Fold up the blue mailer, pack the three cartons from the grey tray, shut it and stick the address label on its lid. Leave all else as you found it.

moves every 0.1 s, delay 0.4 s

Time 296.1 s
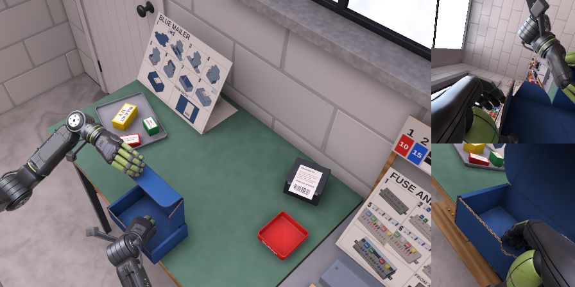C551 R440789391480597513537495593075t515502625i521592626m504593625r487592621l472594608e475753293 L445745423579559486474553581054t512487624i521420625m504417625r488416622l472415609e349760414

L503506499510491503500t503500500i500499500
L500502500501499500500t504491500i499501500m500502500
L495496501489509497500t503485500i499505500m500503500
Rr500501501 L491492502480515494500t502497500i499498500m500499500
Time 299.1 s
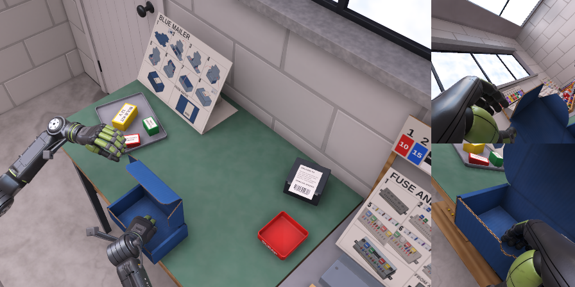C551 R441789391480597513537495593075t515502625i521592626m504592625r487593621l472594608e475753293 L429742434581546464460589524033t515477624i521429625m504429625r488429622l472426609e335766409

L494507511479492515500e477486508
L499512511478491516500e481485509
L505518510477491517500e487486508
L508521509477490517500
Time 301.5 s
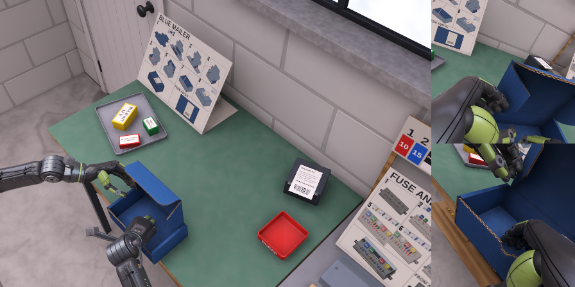C551 R440789391480597513537495593075t515502625i521592626m504593625r487592621l472594608e475753293 L437764419574550455448499414030t515476624i521432625m504430625r488430622l473427609e314757413

Rm499500502 L519503502500482500500i500497500e537520473
L514503502500487500500i500497500
Lm500499501
L495501499500505501500i500499500m500498501
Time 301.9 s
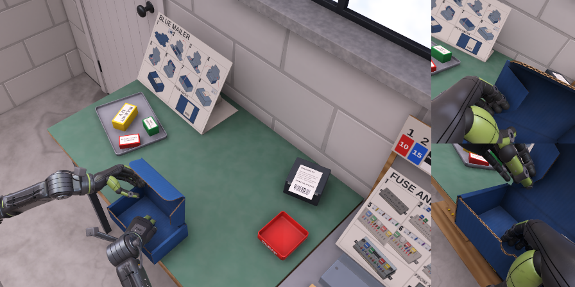C551 R440789391480597513537495593075t515502625i521592626m504593625r487592621l472594608e475753293 L444764419583550474470500405030t515476624i521433625m504430625r488430622l473427609e328772400

L483500496500514501500
Rm498499502 L476500497500518501500m500498500
L476500499500518501500m500499500
L479501502500519501500m500500499
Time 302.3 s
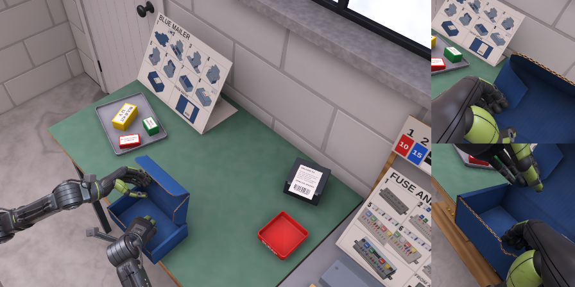C551 R441789391480597513537495593076t515502625i521592626m505593625r487592621l472594608e475753293 L449764419586550488487500401031t515476624i521430625m504431625r488430622l473427609e337778392

Rm498499502 L481502505500519501500i500499501m500501500
L483502509499518501500
L485501513499518500500
L487500517500517500500
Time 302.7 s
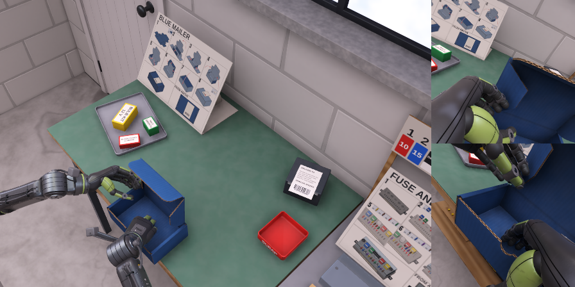C551 R441789391480597513537495593075t515502625i521592626m504593625r487592621l472594608e475753293 L439764417580550468462500407032t515476624i521430625m504429625r488430622l473427609e322770402

L488500520500514501500e493470516
Rm498499502 L491499517500511500500i500501499
L496499507500507499500
hold
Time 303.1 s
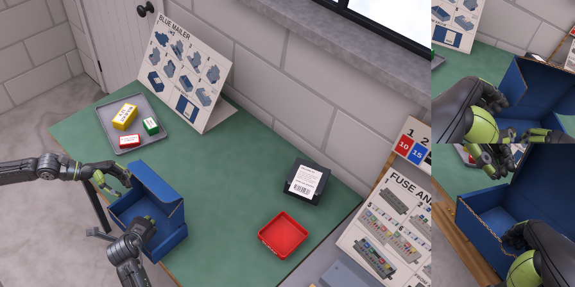C551 R440789391480597513537495593075t515502625i521592626m504593625r487592621l472594608e475753293 L431765421568550447439500421031t515476624i521430626m504430625r488430622l473427609e309751415

L501499499
hold
hold
hold
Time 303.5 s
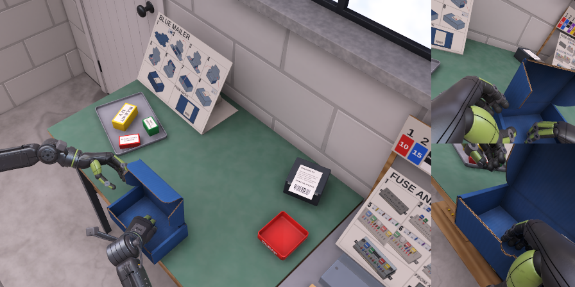C551 R440789391480597513537495593075t515502625i521592626m504592625r487592621l472594608e475753293 L427765426561550438429500430031t515476624i521431625m504430625r488430622l473427609e307743419

R500506497495502502500 L486500514
R500500499494505501500 L474499530501501501500t500506500i500493500m500494500r500494500l500494500
R501499504494510499500 L480494534508507507500t500518500i500481500m500482500r500483500l500483500
R502499508495514497500 L495488530515513512500r500483500l500486500
R503499509496516496500m499501501 L504484529519515515500r500488499
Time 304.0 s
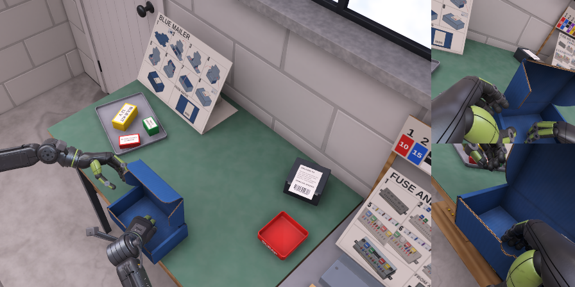C551 R440789391480597513537495593075t515502625i521592626m504592625r487592621l472594608e475753293 L427764427561550438429500430031t515476624i521431625m504430625r488430622l473427609e307744419

R504498509496516496500 L505485528520516515500l500497499
R507498510497510498500m500503500 L504486527520516515500
R511498512m501503499 L503486526520515515500m500499500r500499500
R517498515e502491509 L504486526520515515500
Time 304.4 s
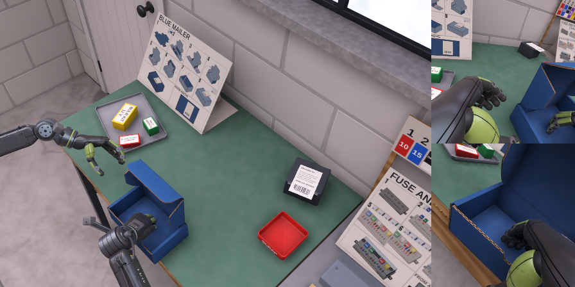C551 R441788394485598510551499586074t515502625i521592626m503590627r487592621l472594608e473753299 L420762441546565439420500439063t515492624i521414625m504414626r488414622l472412610e308740421

R520498518501500500500m501500499e502490510 L504486526520516515500
R523498521e500490512 L504487525520516515500
R524498522 L504487525520516515500
R524498522 L504488525520516515500
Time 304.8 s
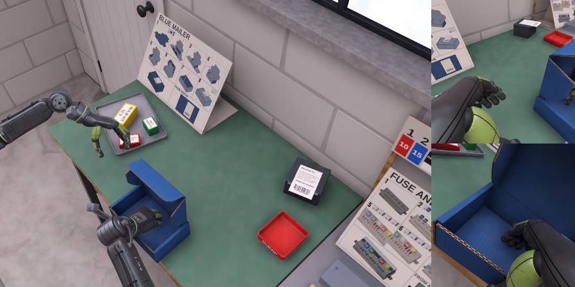C551 R444788398489599508560500580075t515502625i521592626m503592627r487592621l472594608e470753306 L420758453520585451410496457067t515494624i521412625m504412625r488412621l472410609e325734429

R523498522 L504489523519514514500
R524498522 L502492513512509509500
R523498521 L500496504
R519498518
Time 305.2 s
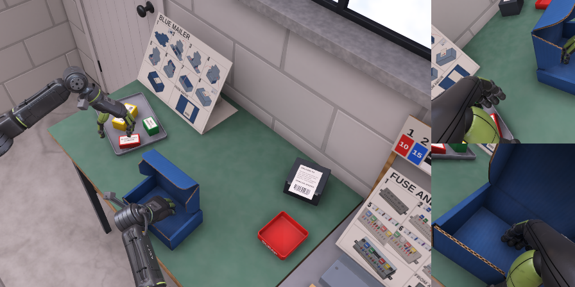C551 R455788409489599508560500580075t515502625i521592626m504592626r487592621l472594608e470749311 L421752467486597480404482480068t515494624i521412625m504412625r488411621l472410609e342724433

R514495513
R505477504
R497459495e510482502
R492450490 L500498497
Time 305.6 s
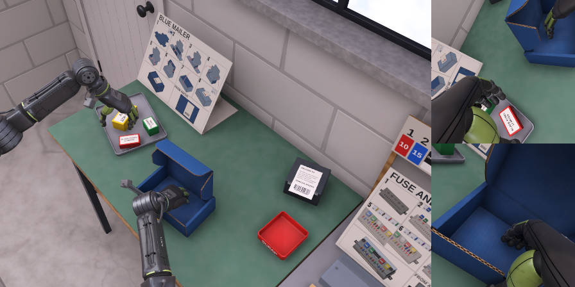C551 R465788419489599508560500580075t515502625i521592626m504592626r487592621l472594608e468745318 L421750473474596496404473488068t515494624i521412625m504412625r488411621l472410609e351718433

R492453485t500505500i500495500m500495500r500493501l500495502 L500498497501500500500
R496469471503500497500t500511500i500489500m500489500r500487501l500489502
R504487456506501494500t500511500i500489500m500488500r500487500l500488501
R515497451508501492500t500511500i500489500m500488500r500488500l500489500
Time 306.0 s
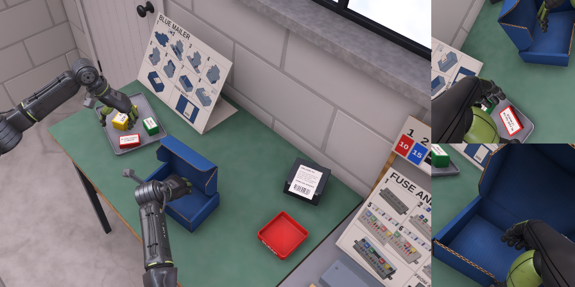C551 R466779421489599509560500580075t515502625i521592626m504592626r487592621l472594608e469740320 L421750473474596496404474487068t515494624i521412625m504412625r488411621l472410609e351718433

R524497455509501492500t500510500i500488500m500487500r500488500l500491499
R533498462509501491500t500509500i500488500m500489500r500495500l500495500e516504449
R539499467510501490500t500509500i500494500m500494500r500494500l500495500
R542499469510500490500t500503499i500497499m500497499l500496500
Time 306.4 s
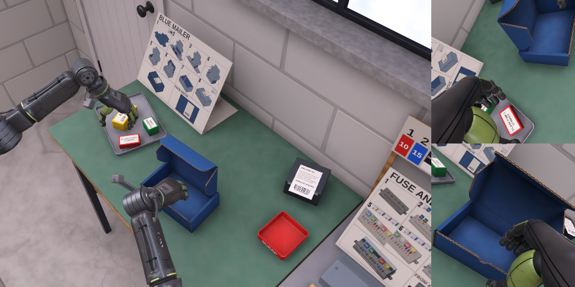C551 R465766410494599513561493579057t515510625i521583626m504583626r487581622l473583610e476738311 L421750473474596496404474487068t515494624i521412625m504412625r488411621l472410609e350718433

R543498470511500490500t501516496i500490498m500494498
R544498470511501489500t500504499i500497499m500498499
R543498470511501489500t501513497i500493499m500496499e498499455
R543498470511501489500t499494502i500505501m500503501e496498457
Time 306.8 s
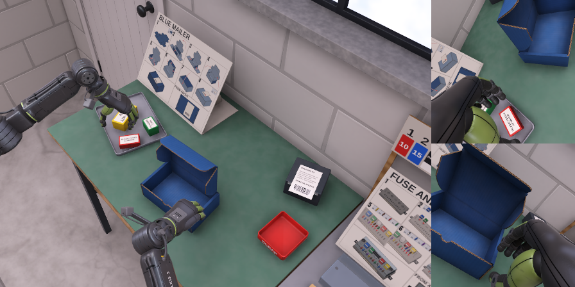C551 R482765392509595530559471575032t515522625i521570626m504570626r487571622l472574609e483741289 L421750473474596496404474487068t515494624i521412625m504412625r488411621l472410609e350718433

R544499470511501490500e493500461
R544499470511501490500e491503466 L499499499
R543498471512501489500e488507472
R543498471512501489500
